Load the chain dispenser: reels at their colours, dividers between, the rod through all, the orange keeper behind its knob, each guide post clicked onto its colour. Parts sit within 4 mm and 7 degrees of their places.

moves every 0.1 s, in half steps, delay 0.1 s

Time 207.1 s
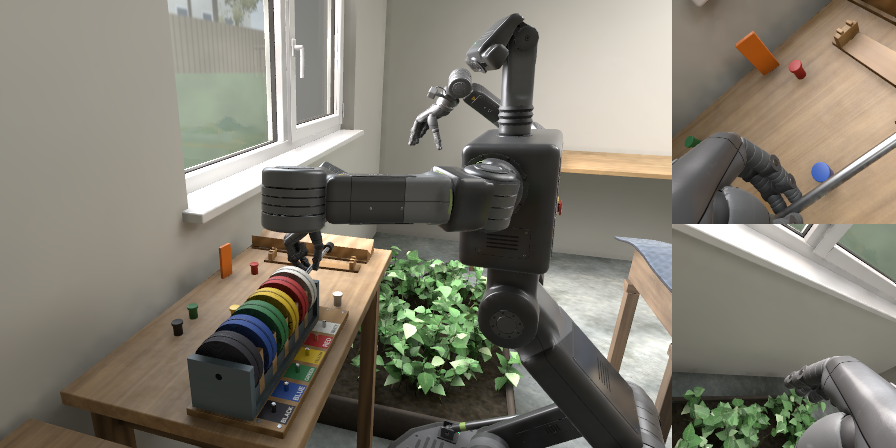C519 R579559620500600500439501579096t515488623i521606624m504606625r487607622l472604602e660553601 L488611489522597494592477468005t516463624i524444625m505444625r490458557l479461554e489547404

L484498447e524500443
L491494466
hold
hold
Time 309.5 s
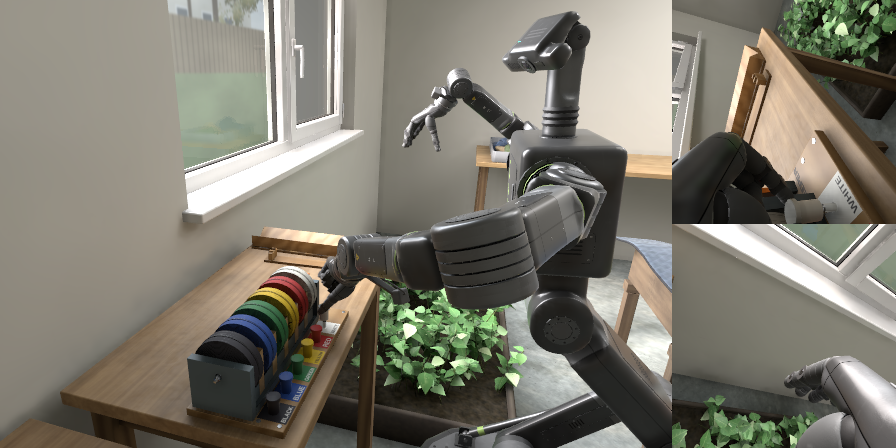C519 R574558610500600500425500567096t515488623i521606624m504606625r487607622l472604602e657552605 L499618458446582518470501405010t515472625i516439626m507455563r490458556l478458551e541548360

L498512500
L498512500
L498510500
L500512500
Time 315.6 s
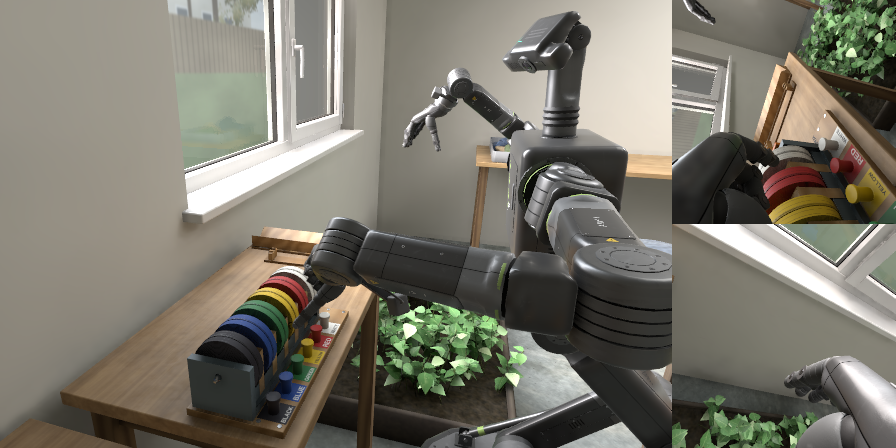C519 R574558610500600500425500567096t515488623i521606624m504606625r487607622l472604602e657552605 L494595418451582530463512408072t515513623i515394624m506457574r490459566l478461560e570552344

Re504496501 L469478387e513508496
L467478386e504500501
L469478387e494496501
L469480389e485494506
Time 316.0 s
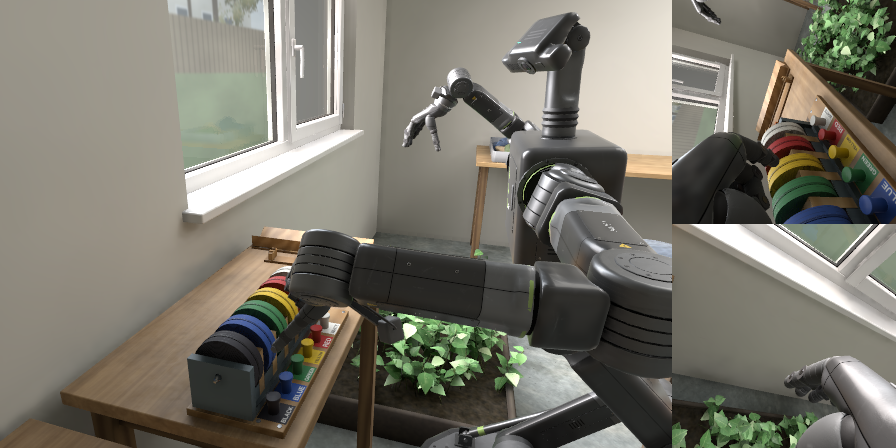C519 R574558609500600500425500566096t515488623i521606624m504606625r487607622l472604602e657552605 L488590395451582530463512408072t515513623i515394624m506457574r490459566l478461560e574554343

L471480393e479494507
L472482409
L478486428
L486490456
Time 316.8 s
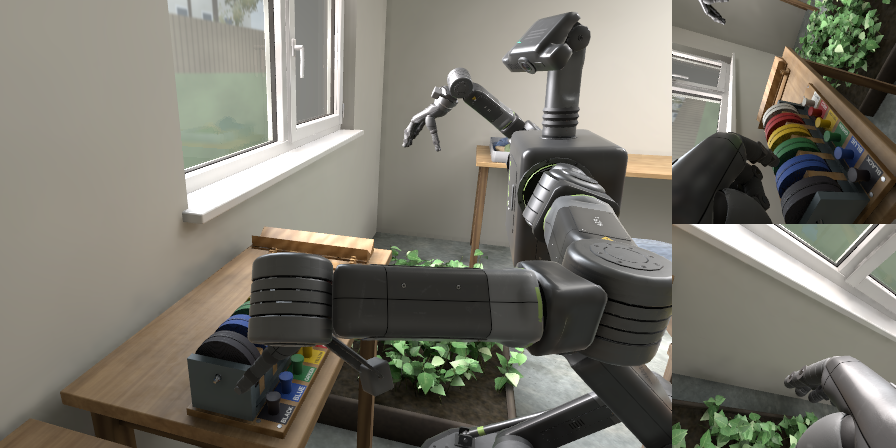C519 R574558609500600500425500567096t515488623i521606624m504606625r487607622l472604602e658552605 L482586371451582530463512408072t515513623i515394624m506457574r490459566l478461560e568552345

hold
hold
hold
hold
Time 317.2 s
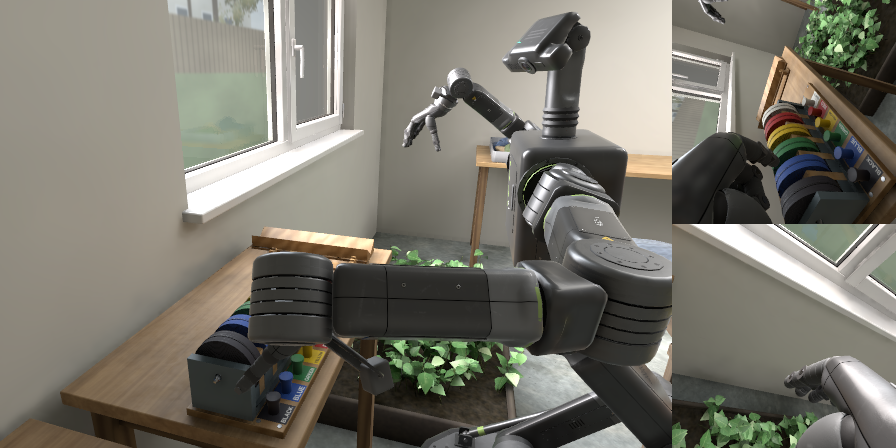C519 R574558609500600500425500567096t515488623i521606624m504606625r487607622l472604602e657552605 L482586371451582530463512408072t515513623i515394624m506457574r490459566l478461560e568552345

hold
hold
hold
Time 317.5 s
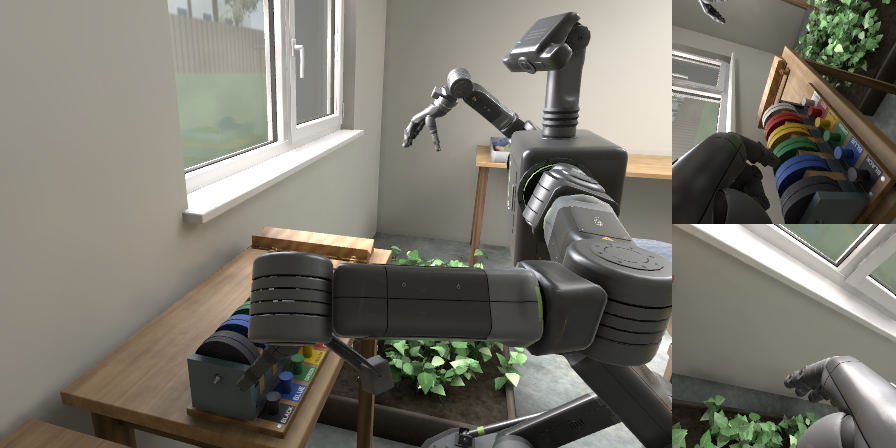C519 R574558609500600500425500567096t515488623i521606624m504606625r487607622l472604602e657552605 L482586371451582530463512408072t515513623i515394624m506457574r490459566l478461560e568552345

hold
hold
hold
hold
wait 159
done
